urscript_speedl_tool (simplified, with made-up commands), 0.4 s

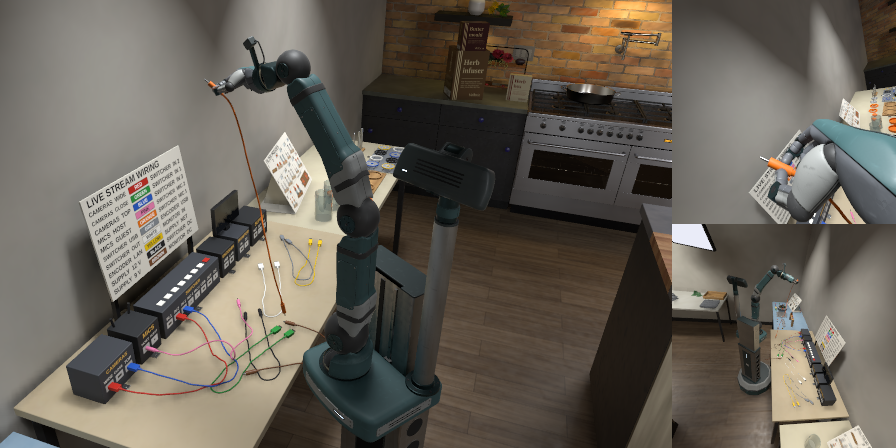R -284 352 1293, -90 42 -10, -7 9 99, 1, tips 18 35 106, 19 55 107, 6 46 62. Base. Camera 2043, 2 48 88, 100 -3 0

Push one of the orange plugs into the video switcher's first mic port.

speedl(in_tool([0.000, -0.007, 0.000, 0.01, -0.01, 0.01]), a=5)
rq_move(255)
set_thumb([0.000, -0.015, 0.008])
set_index([-0.002, 0.012, 0.007])
set_middle([0.000, 0.000, 0.000])
set_base([0.000, 0.000, 0.000])
